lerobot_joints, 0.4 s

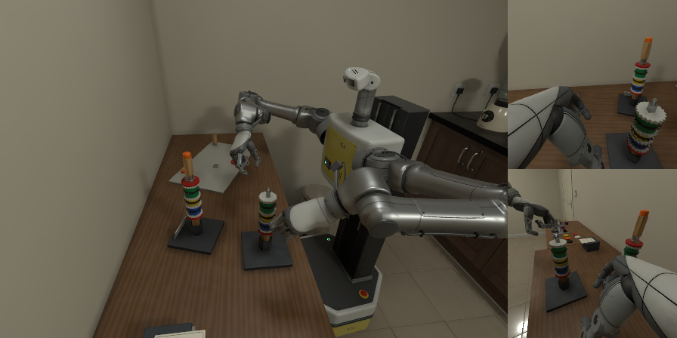R joints 84 56 -59 129 87 -53 66, 500 43 210, -33 38 -87, 75 66 0, 36, tips 13 15 126, 16 87 128, 7 47 80, -11 43 71. L joints 89 119 -84 118 -63 43 -148, 479 372 230, 8 -49 -87, -99 -16 0, 32, tips 14 -17 123, 16 -84 124, 7 -47 80, -11 -43 71. Torso joints 563. Base. Camera 691 834 710, -21 -83 -52, -97 23 2
{"right_j1.pos": 84.0, "right_j2.pos": 55.6, "right_j3.pos": -59.5, "right_j4.pos": 129.0, "right_j5.pos": 87.1, "right_j6.pos": -52.6, "right_j7.pos": 65.8, "right_grip.pos": 35, "right_thumb_x.pos": 13.4, "right_thumb_y.pos": 14.7, "right_thumb_z.pos": 126.0, "right_index_x.pos": 15.9, "right_index_y.pos": 86.7, "right_index_z.pos": 127.7, "right_middle_x.pos": 6.7, "right_middle_y.pos": 47.2, "right_middle_z.pos": 79.9, "right_ring_x.pos": -10.9, "right_ring_y.pos": 43.3, "right_ring_z.pos": 71.2, "left_j1.pos": 88.5, "left_j2.pos": 119.2, "left_j3.pos": -84.2, "left_j4.pos": 118.1, "left_j5.pos": -63.1, "left_j6.pos": 43.0, "left_j7.pos": -147.8, "left_grip.pos": 30, "left_thumb_x.pos": 14.2, "left_thumb_y.pos": -17.4, "left_thumb_z.pos": 122.9, "left_index_x.pos": 16.1, "left_index_y.pos": -83.5, "left_index_z.pos": 124.4, "left_middle_x.pos": 6.8, "left_middle_y.pos": -46.9, "left_middle_z.pos": 79.7, "left_ring_x.pos": -10.7, "left_ring_y.pos": -43.4, "left_ring_z.pos": 70.9, "t1.pos": 563.4, "forward.pos": 0.0, "left.pos": 0.0, "turn_left.pos": 0.0}

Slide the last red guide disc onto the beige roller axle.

{"right_j1.pos": 75.0, "right_j2.pos": 69.9, "right_j3.pos": -55.6, "right_j4.pos": 135.0, "right_j5.pos": 95.1, "right_j6.pos": -49.9, "right_j7.pos": 53.7, "right_grip.pos": 35, "right_thumb_x.pos": 13.3, "right_thumb_y.pos": 14.8, "right_thumb_z.pos": 125.6, "right_index_x.pos": 15.9, "right_index_y.pos": 86.6, "right_index_z.pos": 127.7, "right_middle_x.pos": 6.8, "right_middle_y.pos": 46.9, "right_middle_z.pos": 79.7, "right_ring_x.pos": -10.9, "right_ring_y.pos": 43.4, "right_ring_z.pos": 70.5, "left_j1.pos": 88.5, "left_j2.pos": 119.1, "left_j3.pos": -84.3, "left_j4.pos": 118.1, "left_j5.pos": -63.1, "left_j6.pos": 43.0, "left_j7.pos": -147.8, "left_grip.pos": 30, "left_thumb_x.pos": 14.2, "left_thumb_y.pos": -16.7, "left_thumb_z.pos": 123.1, "left_index_x.pos": 16.1, "left_index_y.pos": -84.0, "left_index_z.pos": 123.7, "left_middle_x.pos": 6.8, "left_middle_y.pos": -46.7, "left_middle_z.pos": 79.3, "left_ring_x.pos": -10.7, "left_ring_y.pos": -43.0, "left_ring_z.pos": 70.7, "t1.pos": 563.3, "forward.pos": 0.1, "left.pos": -0.1, "turn_left.pos": 0.0}
